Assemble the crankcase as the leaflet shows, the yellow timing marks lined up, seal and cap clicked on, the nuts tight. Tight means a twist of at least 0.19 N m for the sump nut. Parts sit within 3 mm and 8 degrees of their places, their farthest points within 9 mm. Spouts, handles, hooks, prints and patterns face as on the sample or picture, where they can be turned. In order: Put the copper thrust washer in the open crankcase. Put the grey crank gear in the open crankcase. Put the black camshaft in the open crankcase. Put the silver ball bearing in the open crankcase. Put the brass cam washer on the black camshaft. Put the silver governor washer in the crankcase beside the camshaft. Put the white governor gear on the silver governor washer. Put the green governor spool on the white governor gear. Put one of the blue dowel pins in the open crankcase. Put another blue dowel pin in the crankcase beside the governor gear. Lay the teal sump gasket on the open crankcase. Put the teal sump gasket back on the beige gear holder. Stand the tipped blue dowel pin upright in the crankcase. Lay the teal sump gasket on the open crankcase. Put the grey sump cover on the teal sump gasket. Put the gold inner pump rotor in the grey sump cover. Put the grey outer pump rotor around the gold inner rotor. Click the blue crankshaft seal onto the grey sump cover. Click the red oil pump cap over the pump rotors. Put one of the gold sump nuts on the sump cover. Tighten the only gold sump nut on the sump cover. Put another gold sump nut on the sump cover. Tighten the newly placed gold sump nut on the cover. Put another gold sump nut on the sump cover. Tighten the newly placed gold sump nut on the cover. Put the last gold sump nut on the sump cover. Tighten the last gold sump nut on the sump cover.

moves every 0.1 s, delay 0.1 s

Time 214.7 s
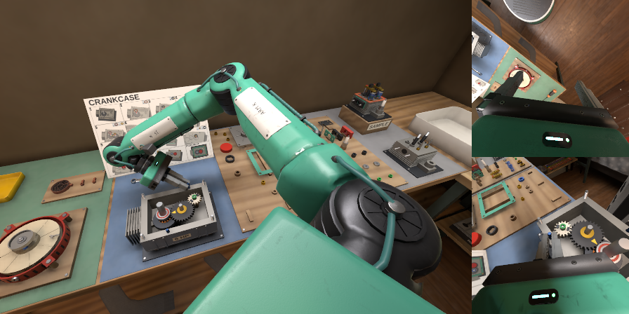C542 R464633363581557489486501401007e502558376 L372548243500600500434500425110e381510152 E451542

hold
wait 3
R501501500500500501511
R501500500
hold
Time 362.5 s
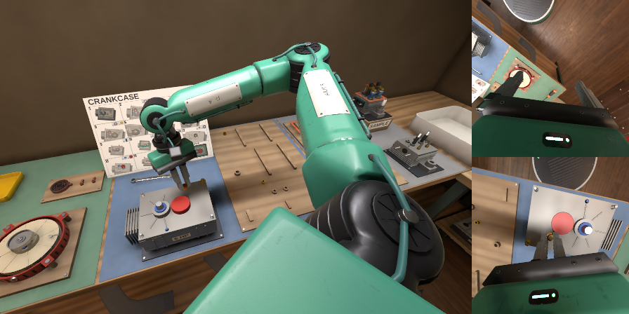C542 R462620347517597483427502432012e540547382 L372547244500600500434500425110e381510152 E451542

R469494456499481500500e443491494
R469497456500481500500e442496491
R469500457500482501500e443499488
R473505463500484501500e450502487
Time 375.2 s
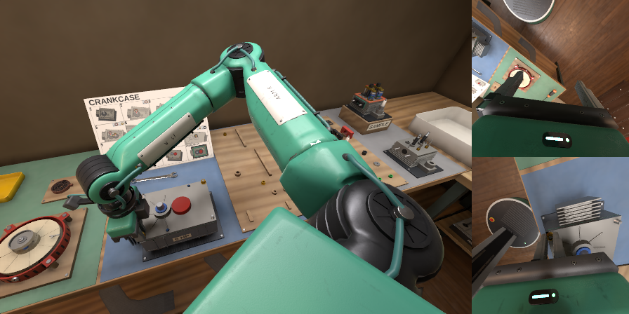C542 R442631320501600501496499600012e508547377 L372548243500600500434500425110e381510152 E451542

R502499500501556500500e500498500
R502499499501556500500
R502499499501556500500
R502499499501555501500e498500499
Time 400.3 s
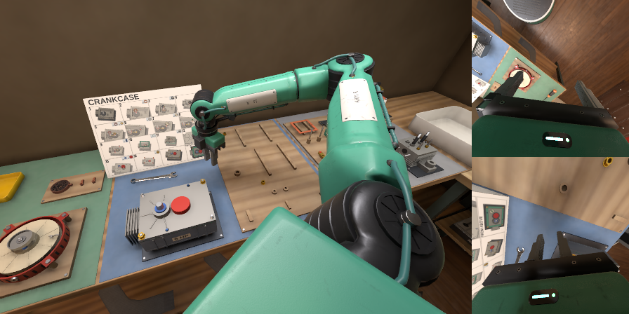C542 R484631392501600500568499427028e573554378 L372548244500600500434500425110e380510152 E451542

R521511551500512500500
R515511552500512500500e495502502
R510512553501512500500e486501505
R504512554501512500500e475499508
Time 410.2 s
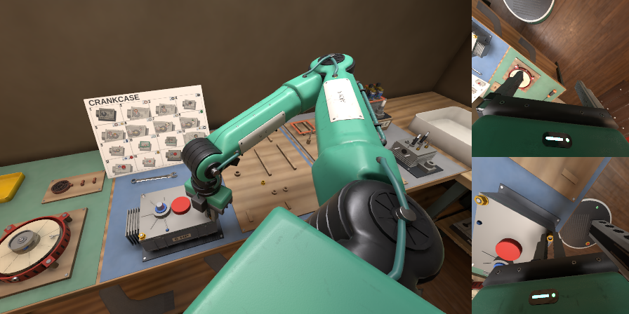C542 R486631333501600500581500441012e561554381 L372548244500600500434500425110e380510152 E451542

hold
hold
R501500500500500500510
hold
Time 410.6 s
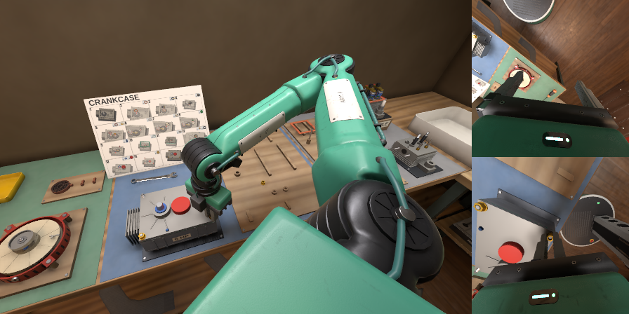C542 R486631333501600500579500439022e561554381 L372548244500600500434500425110e380510152 E451542

hold
R501499499
R501499499500496500500
R501499499500478500500e498496500
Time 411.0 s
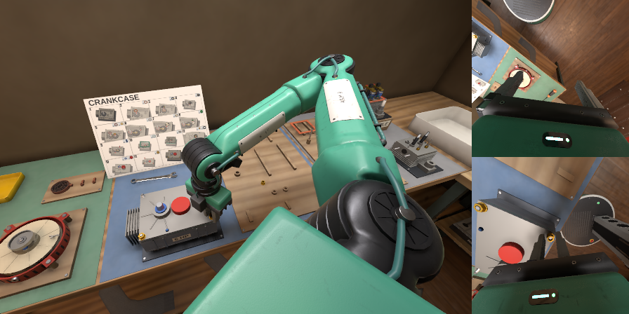C542 R486631333501600500580499440022e561554381 L372548244500600500434500425110e380510152 E451542

R501499499500457500500
R500499499500447500500e499496501
R500499499500445501500
R500499499500444500500e499497501
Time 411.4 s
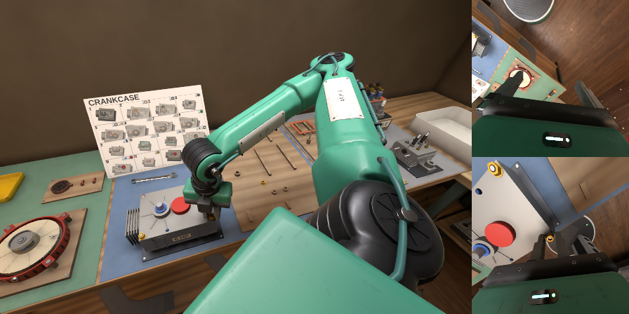C542 R486631333500600500600499506022e561552381 L372548244500600500434500425110e381510152 E451542

R501499499500444500500
R501499500500444500500e499495500
R501499500500445500500
R501499499500445500500
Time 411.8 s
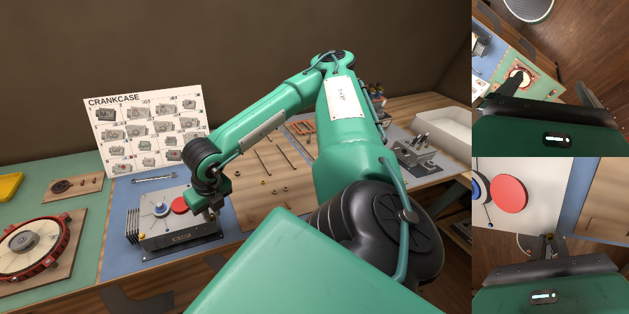C542 R486631333501600500565499576022e561551381 L372548244500600500434500425110e380510152 E451542

R501500499500444500500e498497500
R501499500500444500500
R500499500500444500500
R501499499500445500500e499497500
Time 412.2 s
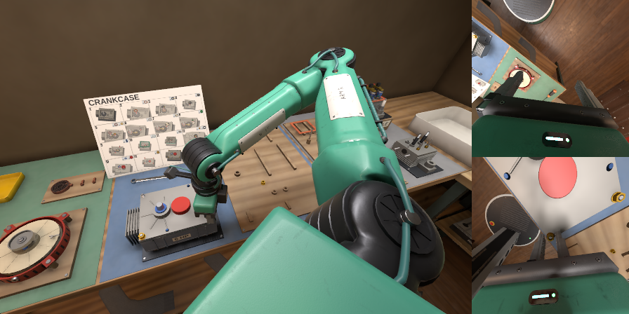C542 R486631333501600501490500599022e561550381 L372548244500600500434500425110e380510152 E451542

R501499499500445500500
R501499499500444500500e499496500
R501500500499444500500
R500499500500445500500e498495500
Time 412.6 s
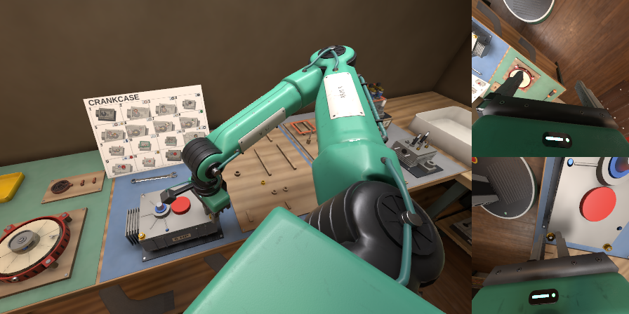C542 R486631333500600500421500562022e561549381 L372548244500600500434500425110e381510152 E451542

R500499499500445500500
R501499499500444500500
R501500499500444500500e499498500
R501499500500444500500
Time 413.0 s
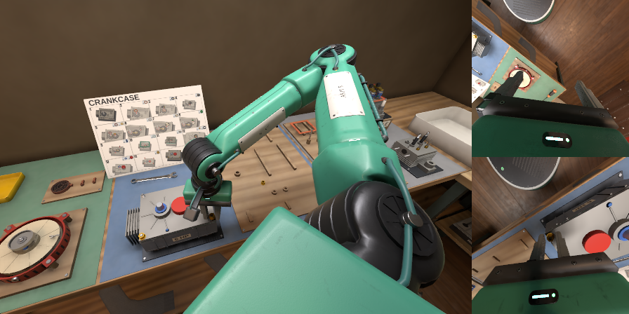C542 R486631333500600500400500496022e560548381 L372548244500600500434500425110e381510152 E451542

R501499500500445500500
R501499499500444500500e496496499
R501499499500444500500
R500499499500444500500
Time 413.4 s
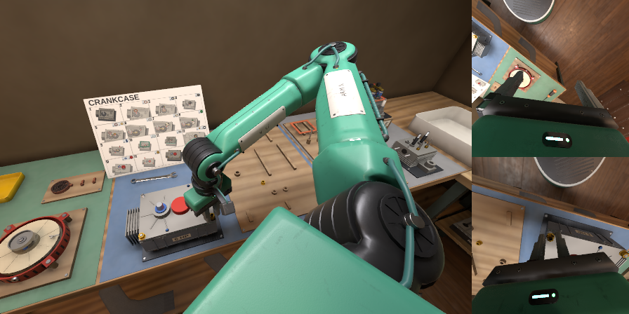C542 R486631333500600500442500419022e560547381 L372548244500600500434500425110e380510152 E451542

R500500500500448500500e497497500
R501499500500467500500
R501499500501487500500
hold
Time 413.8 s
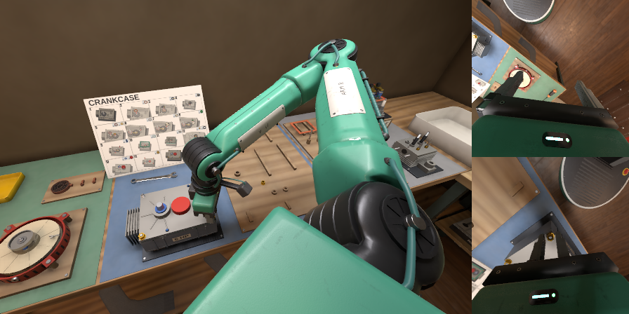C542 R486631333500600500487500401022e560546380 L372548244500600500434500425110e380510152 E451542

R501500499500500500500
R501499499500501500478
hold
R500499499500500500500
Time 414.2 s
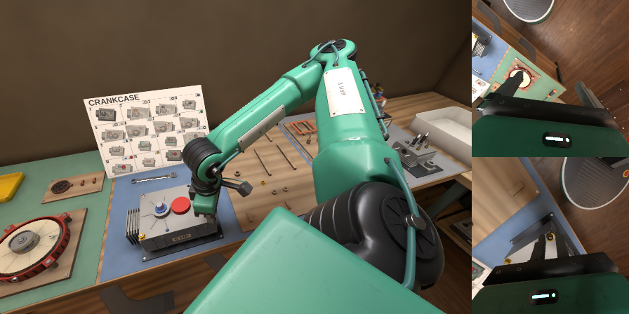C542 R486631333500600501487501401012e559546380 L372548244500600500434500425110e380510152 E451542

hold
R500499499500504500500
R500499499500522500500
R500499499500543500500
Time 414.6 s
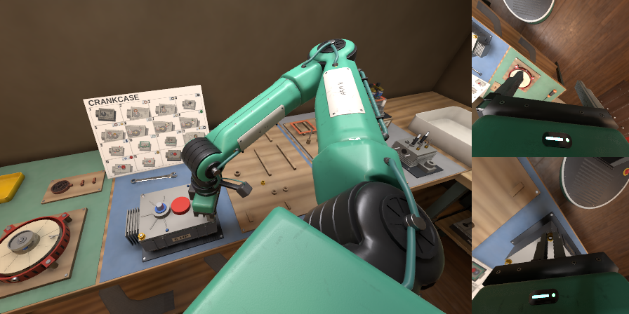C542 R486631333501600500475501403012e559546381 L372548244500600500434500425110e380510152 E451542

R500499499500554500500e501502501
R500500499500555500500
R500500499500556500500e500501501
R500500500500556501500
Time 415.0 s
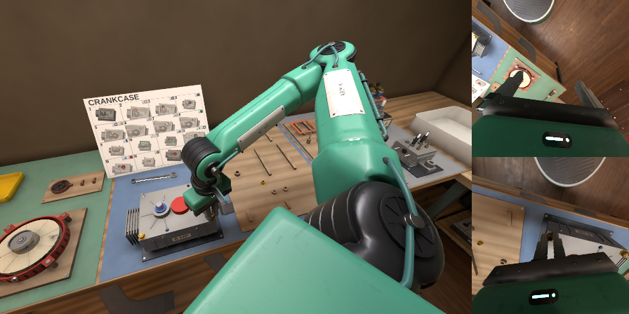C542 R486631333501600500419501441012e559547381 L372548244500600500434500425110e380510152 E451542

R501500500501555500500e501502501
R501500500501555500500
R501500500501556500500e500501501
R501500500500556500500
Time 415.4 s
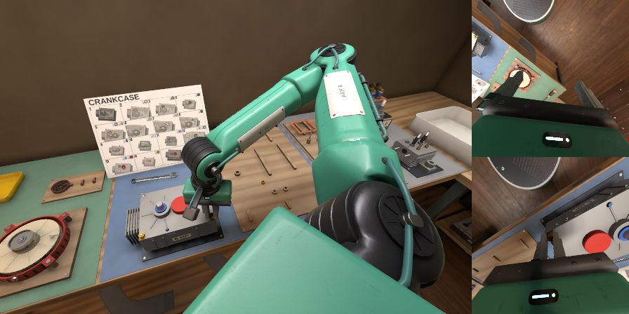C542 R486630333501600500401501517012e560548381 L372548244500600500434500425110e381510152 E451542

R501500500500556500500
R501500500501556500500e500502501
R501500499501556500500
R501500499501556500500e499501501
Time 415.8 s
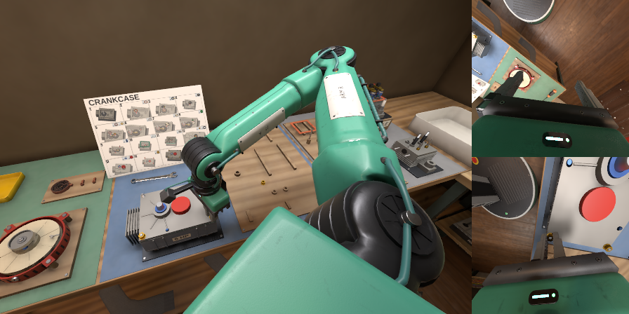C542 R486631333501600500444500583012e560549381 L372548244500600500434500425110e380510152 E451542

R501500499500556500500
R501500499500556500500e501501501
R501500499501556500500
R501500499501556500500
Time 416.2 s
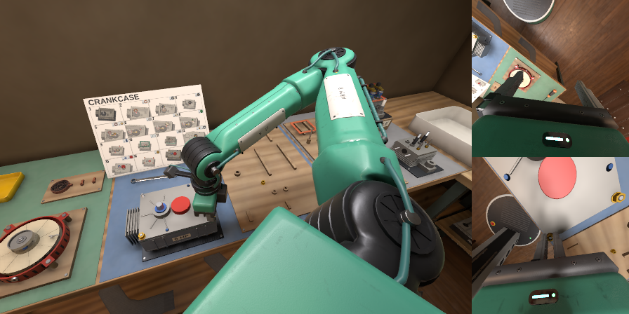C542 R486631333501600500531500595012e561550381 L372548244500600500434500425110e381510152 E451542

R501500499500556500500e499503500
R501500499500555500500
R501500499500555500500e499502500
R501500499500556500500
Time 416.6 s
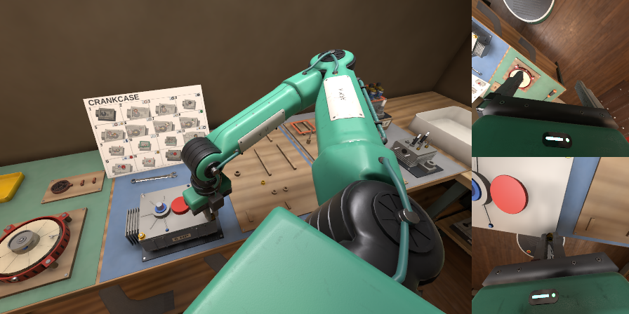C542 R486631333501600500590499544012e561552381 L372548244500600500434500425110e380510152 E451542

R501500499500556500500e499501500
R501500499500556500500
R501500499501556500500
R501500499501552500500e499502501
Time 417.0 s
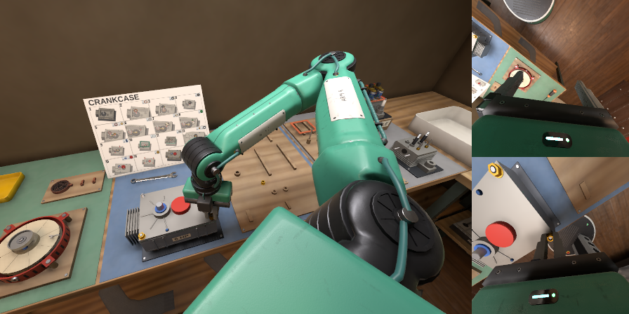C542 R486631333501600500594499465012e562553381 L372548244500600500434500425110e380510152 E451542

R501500499500533500500
R501500499500513500500
hold
hold
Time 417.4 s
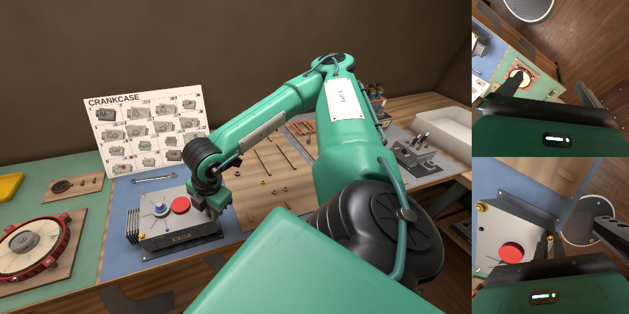C542 R486631333501600500579500439012e562553381 L372548244500600500434500425110e380510152 E451542

R500500499500499500510
hold
hold
R501499499
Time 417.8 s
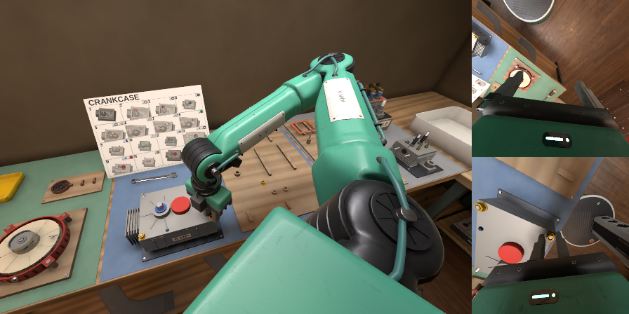C542 R486631333501600500580500440022e561553381 L372548244500600500434500425110e380510152 E451542

R501499499500496500500
R501499499500478500500
R501499500500458500500e499497500
R501499500500447500500
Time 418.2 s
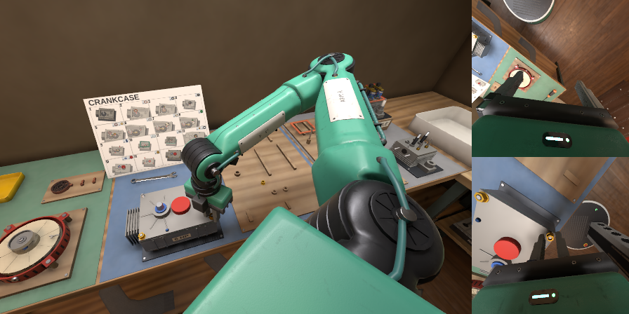C542 R486631333501600500594499467022e561553381 L372548244500600500434500425110e380510152 E451542

R500499499500445500500
R501500499500444500500e498496500
R501499499500444500500
R501499499500444500500
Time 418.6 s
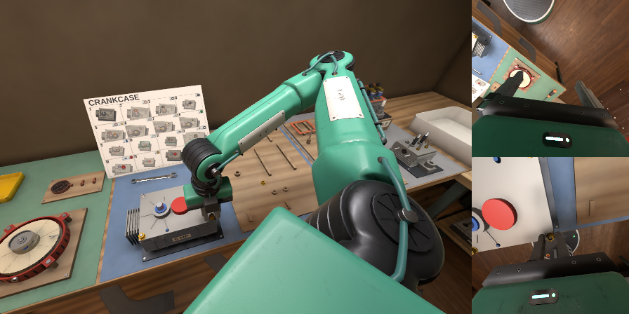C542 R486631333501600501589499545022e561551381 L372548244500600500434500425110e380510152 E451542

R501499499500445500500e499498500
R501499500499445500500
R500499500500444500500e498496500
R500500500500444500500
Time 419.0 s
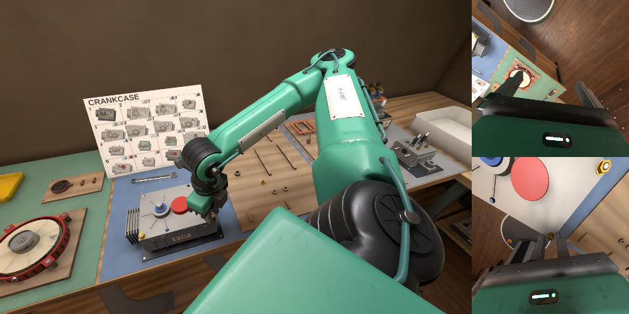C542 R486631333501600500530499596022e561550381 L372548244500600500434500425110e380510152 E451542

R501500499500444500500e498497500
R501500499500445500500
R501499499500444500500e498495500
R501499500500444500500
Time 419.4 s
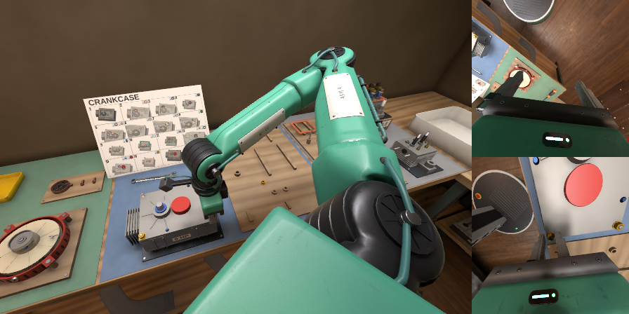C542 R486631333501600501451500587022e560549381 L372548244500600500434500425110e380510152 E451542

R501499500499445500500
R501499499499445500500e499498499
R500499499500445500500
R500499499500444500500
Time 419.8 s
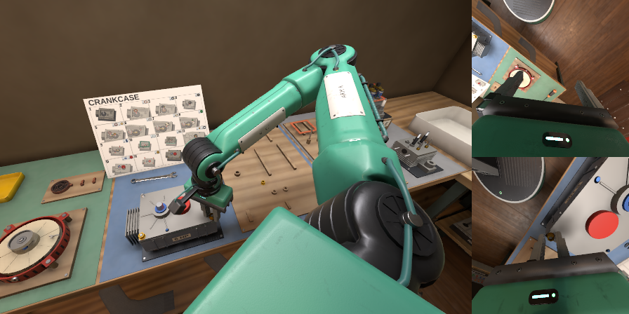C542 R486631333500600500406500535022e560548381 L372548244500600500434500425110e380510152 E451542

R501500500500444500500e496497499
R501500500500444500500
R501499500500445500500
R501499499500444500500e498496500
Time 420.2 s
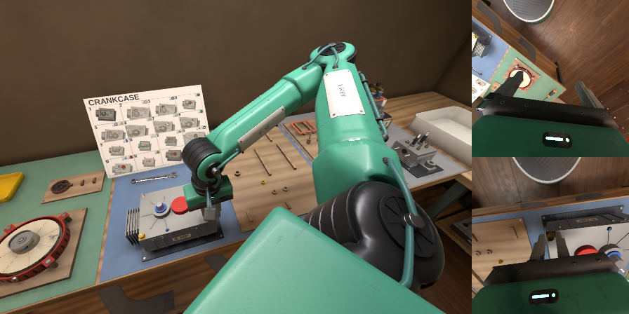C542 R486631333501600500410501457022e560547381 L372548244500600500434500425110e381510152 E451542

R501499499500444500500
R500499499500444500500
R500500499500448500500e496497500
R501500500500467500500
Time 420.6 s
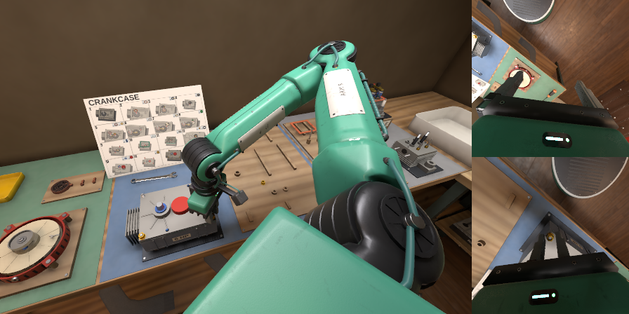C542 R486631333500600500476500403022e559546381 L372548244500600500434500425110e380510152 E451542

R501499500500487500500
hold
hold
R501499499500500500478
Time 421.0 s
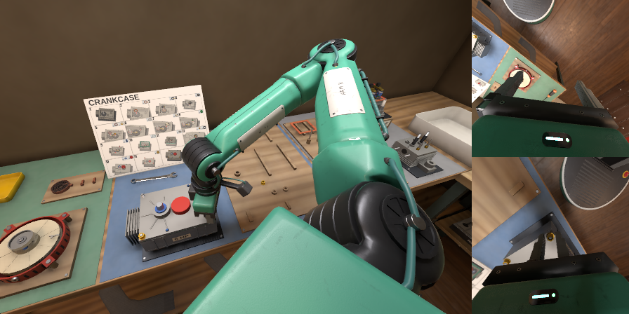C542 R486631333501600500488500401022e559546381 L372548244500600500434500425110e380510152 E451542

hold
hold
hold
R501500499500504500500
R501500499500523500500
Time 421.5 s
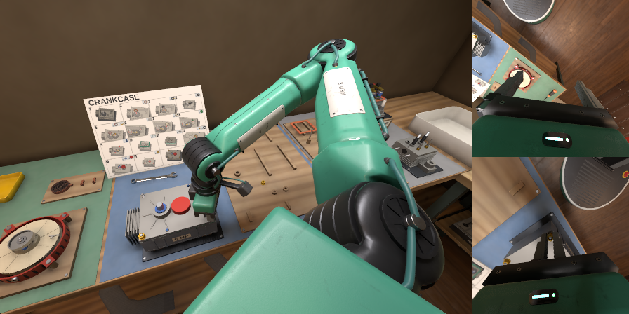C542 R486631333501600500488500401012e559546380 L372548244500600500434500425110e380510152 E451542

R501500499500543500500
R501500499500553500500e499501500
R501500499500555500500
R501500499501556500500
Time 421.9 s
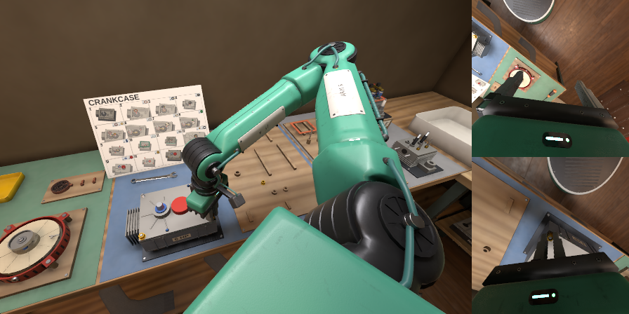C542 R486631333500600500433500425012e560547381 L372548244500600500434500425110e381510152 E451542

R501500499501556500500e498502501
R501500499500556500500
R501500499500555500500
R501500499500556500500e498502500
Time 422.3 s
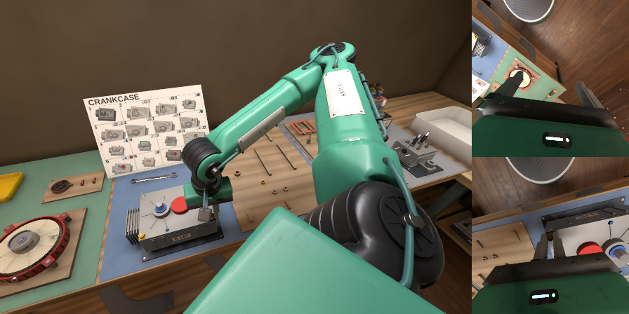C542 R486631333501600500400501497012e560548381 L372548244500600500434500425110e381510152 E451542

R501500499500556500500
R501500499500556500500
R501500499500556500500e501503501
R501500499500556500500
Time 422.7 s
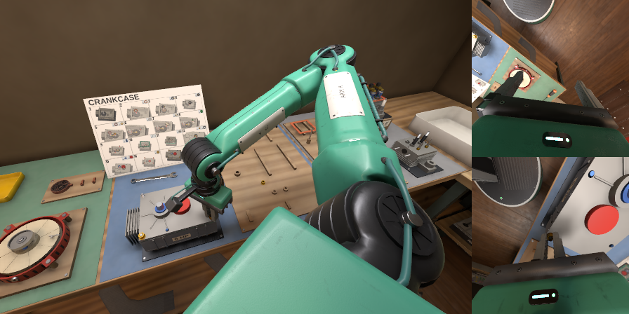C542 R486631333501600500429500570012e560549381 L372548244500600500434500425110e381510152 E451542

R501500499501555500500e498501501
R501500499501555500500
R501500499500556500500e499502500
R501500499500556501500
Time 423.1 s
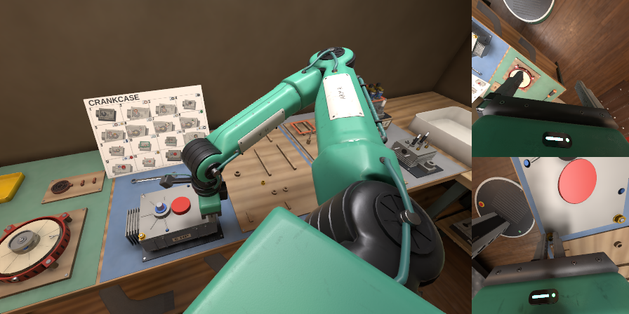C542 R486631333501600500501500600012e561550381 L372548244500600500434500425110e380510152 E451542

R501500499500556500500e499502500
R501500499500556500500
R501500499500556500500
R501500499500556500500e499502500
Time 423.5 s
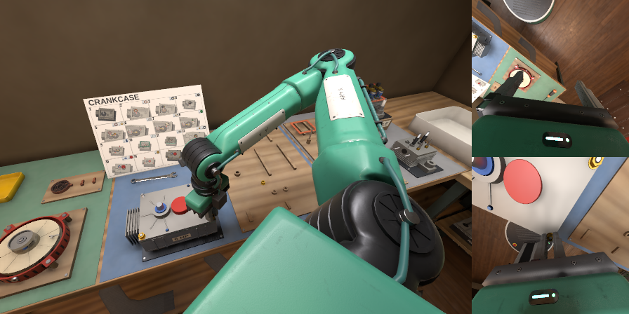C542 R486631333500600500573499568012e561552381 L372548244500600500434500425110e381510152 E451542

R501500499500556500500
R501500499500555500500
R501500499500555500500e498502500
R501500499500555500500
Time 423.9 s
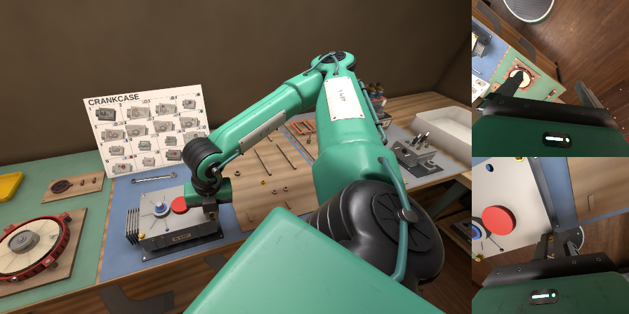C542 R486631333500600500600500505012e562552381 L372548244500600500434500425110e381510152 E451542

R501500499500552500500
R501500499500533500500
R501500499500513500500
hold
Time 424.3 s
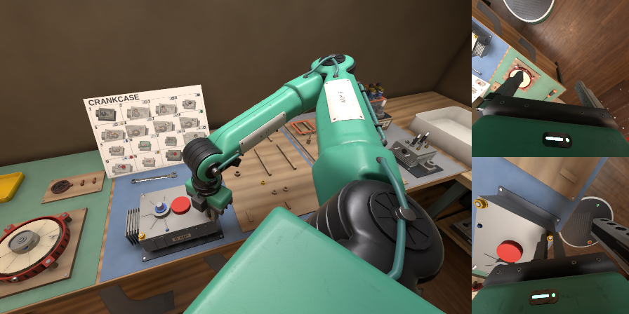C542 R486631333500600500581500441012e562554381 L372548244500600500434500425110e381510152 E451542

hold
R501500499500500500510
hold
hold
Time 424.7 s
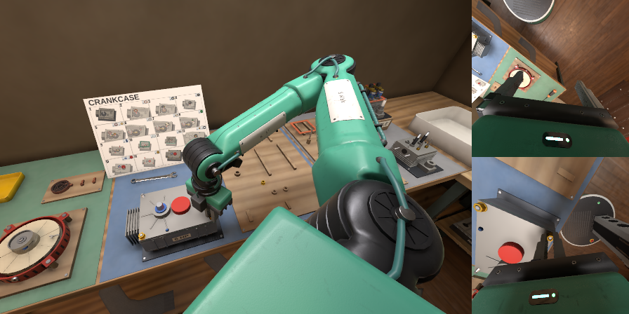C542 R486631333500600500580500439013e562554381 L372548244500600500434500425110e381510152 E451542

hold
R500499500500496500500
R500499500500478500500e497495500
R501499499500457500500
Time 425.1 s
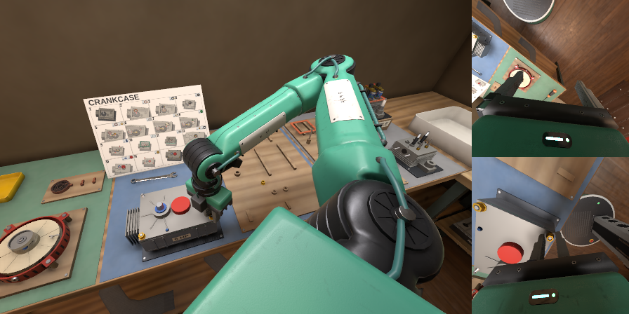C542 R486631333500600500581500441022e562554381 L372548244500600500434500425110e380510152 E451542

R501499499500447500500
R501499499500445500500e497497500
R500499500500444500500
R500499499500444500500e498496501
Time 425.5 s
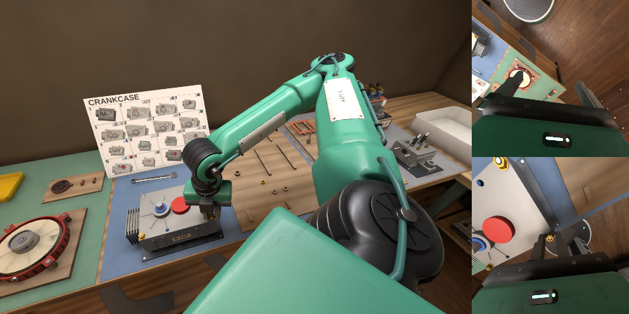C542 R486631333501600500600499505022e561552381 L372548244500600500434500425110e380510152 E451542

R501500499500444500500
R501499499500444501500e499497499
R501499500500445501500
R501499500500445500500e499497500
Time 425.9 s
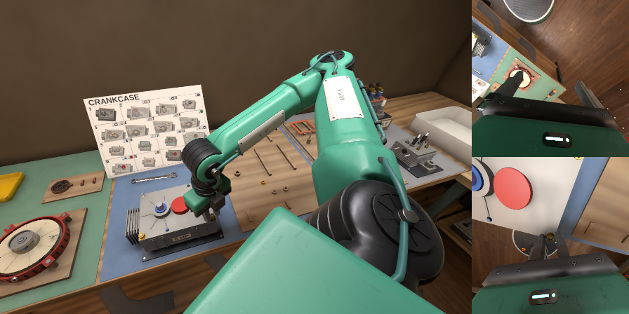C542 R486631333500600500557500582022e561551381 L372548244500600500434500425110e381510152 E451542

R501500499500444500500
R500500499500444500500e496497500
R501499500500444500500
R501499500500445500500e499495500
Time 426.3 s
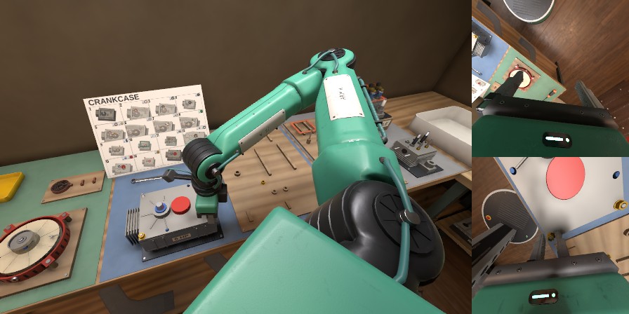C542 R486631333500600500490500599022e561550381 L372548244500600500434500425110e380510152 E451542

R501499499500444500500
R500499499500444500500
R501500499500444500500e498497500
R501500500500444500500
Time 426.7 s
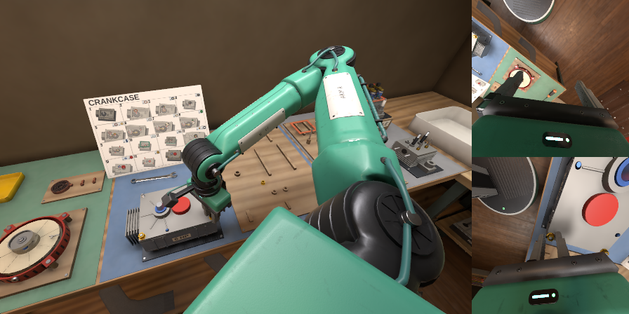C542 R486631333500600500416500553022e560549381 L372548244500600500434500425110e380510152 E451542

R501499500500445500500
R501499499500445500500e497496499
R501499499500445500500
R500499499500444500500
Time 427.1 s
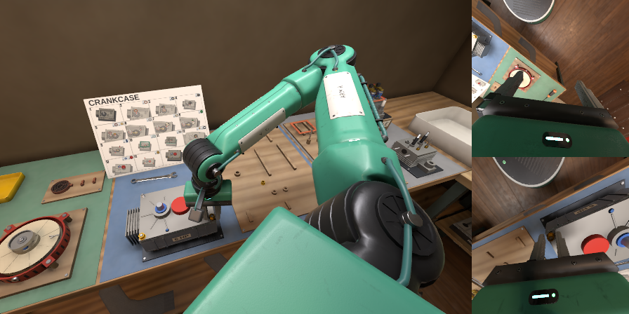C542 R486631333500600500403500476022e560547381 L372548244500600500434500425110e380510152 E451542

R500499500500444500500e495496499
R501500500500444500500
R501499499500444500500
R501499499500448500500e496497499
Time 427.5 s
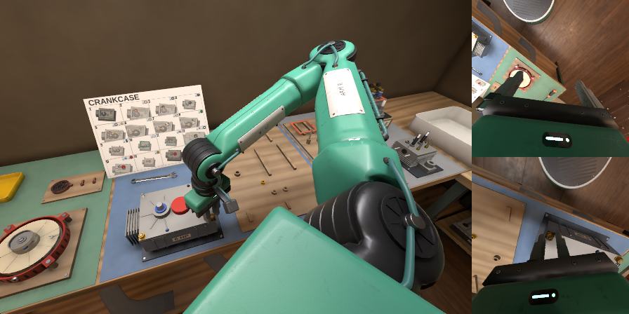C542 R486631333500600500450500413022e560547381 L372548244500600500434500425110e381510152 E451542

R501499500500467500500
hold
R501500499500498500500
hold
